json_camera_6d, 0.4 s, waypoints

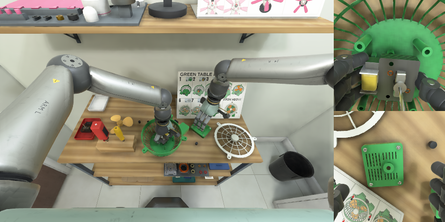R 211 47 705, -1 63 77, -70 55 -46, 106, tips 0 -63 145, 23 61 147, 0 61 147, -23 61 147. L -18 148 731, 0 64 77, -67 57 -48, 60, tips 0 39 145, 23 -35 146, 0 -39 146, -23 -35 147. Base. Head 0 50. Camera 699, 0 -64 -77
{"right": {"position": [0.211, 0.047, 0.705], "rotation": [0.716, 0.542, -0.440, -0.698, 0.551, -0.458], "gripper": 0.106, "thumb": [0.000, -0.063, 0.145], "index": [0.023, 0.061, 0.147], "middle": [0.000, 0.061, 0.147], "ring": [-0.023, 0.061, 0.147]}, "left": {"position": [-0.018, 0.148, 0.731], "rotation": [0.743, 0.514, -0.429, -0.669, 0.571, -0.476], "gripper": 0.060, "thumb": [0.000, 0.039, 0.145], "index": [0.023, -0.035, 0.146], "middle": [0.000, -0.039, 0.146], "ring": [-0.023, -0.035, 0.147]}, "base": [0.000, 0.000, 0.000], "head": [0.001, 0.874]}

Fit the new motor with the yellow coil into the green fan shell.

{"right": {"position": [0.211, 0.047, 0.705], "rotation": [0.716, 0.543, -0.439, -0.698, 0.551, -0.458], "gripper": 0.106, "thumb": [0.000, -0.063, 0.145], "index": [0.023, 0.061, 0.147], "middle": [0.000, 0.062, 0.146], "ring": [-0.023, 0.061, 0.147]}, "left": {"position": [-0.019, 0.152, 0.737], "rotation": [0.743, 0.514, -0.429, -0.669, 0.571, -0.476], "gripper": 0.045, "thumb": [0.000, 0.006, 0.135], "index": [0.023, -0.015, 0.142], "middle": [0.000, -0.021, 0.143], "ring": [-0.023, -0.016, 0.142]}, "base": [0.000, 0.000, 0.000], "head": [0.002, 0.873]}
